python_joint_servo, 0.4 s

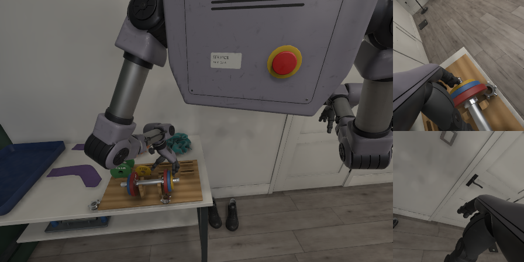R joints 9 16 99 15 -71 3, 531 -362 1147, 0 0 -100, 100 0 0, 96, tips 15 -12 123, 26 105 124, 5 106 125, -16 106 122, -40 102 103. L joints -29 21 104 32 -68 -65, 199 363 956, -16 36 -92, -38 84 39, 95, tips 15 8 124, 25 -101 126, 5 -104 126, -16 -106 122, -38 -95 107. Torso joints 773. Base. Camera -405 -18 1590, 82 28 -51, 31 -95 -2
right.servo_j([0.155, 0.284, 1.731, 0.265, -1.234, 0.047])
right.gripper.move(0.096)
right.move_thumb(0.015, -0.012, 0.123)
right.move_index(0.026, 0.105, 0.124)
right.move_middle(0.005, 0.106, 0.125)
right.move_ring(-0.016, 0.106, 0.122)
right.move_little(-0.040, 0.102, 0.103)
left.servo_j([-0.501, 0.360, 1.823, 0.554, -1.195, -1.126])
left.gripper.move(0.095)
left.move_thumb(0.015, 0.008, 0.124)
left.move_index(0.025, -0.101, 0.126)
left.move_middle(0.005, -0.104, 0.126)
left.move_ring(-0.016, -0.106, 0.122)
left.move_little(-0.038, -0.095, 0.107)
torso.move(0.773)
base.move(0.000, 0.000, 0.000)

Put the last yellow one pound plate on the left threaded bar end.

left.servo_j([-0.537, 0.480, 1.878, 0.607, -1.124, -0.835])
left.gripper.move(0.081)
left.move_thumb(0.015, -0.010, 0.124)
left.move_index(0.026, -0.106, 0.124)
left.move_middle(0.005, -0.106, 0.125)
left.move_little(-0.035, -0.081, 0.109)
